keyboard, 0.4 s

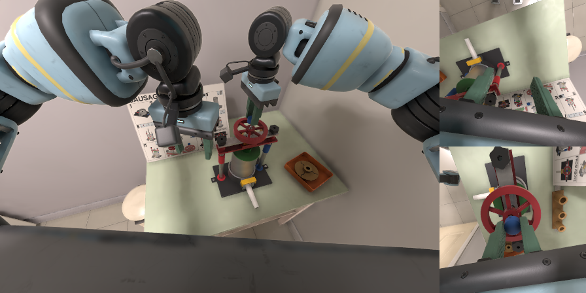R 98 286 349, 0 100 0, -32 0 95, 24. L -60 265 208, 1 100 0, -97 1 26, 61. Base. Camera 616, 0 77 64, 100 0 0

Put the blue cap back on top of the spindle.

R> d1 f10 s3 x23
